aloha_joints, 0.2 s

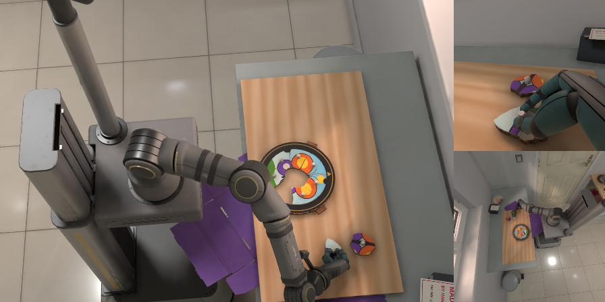R joints 16 85 -46 68 -64 -86 110, 526 -198 797, 8 74 -66, 99 -11 -1, 3, tips 13 27 104, 14 48 106, 5 37 60. Torso joints 567. Base. Camera 247 -712 2503, 0 44 -90, 100 -7 -3
[0.287, 1.478, -0.805, 1.188, -1.116, -1.502, 1.913, 0.04, 0.013, 0.027, 0.104, 0.014, 0.048, 0.106, 0.005, 0.037, 0.060, 0.567, 0.000, 0.000, 0.000]

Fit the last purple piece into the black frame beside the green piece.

[0.249, 1.404, -0.816, 1.290, -1.114, -1.499, 1.921, 0.00, 0.013, 0.031, 0.103, 0.014, 0.045, 0.105, 0.005, 0.037, 0.059, 0.567, 0.000, 0.000, 0.000]
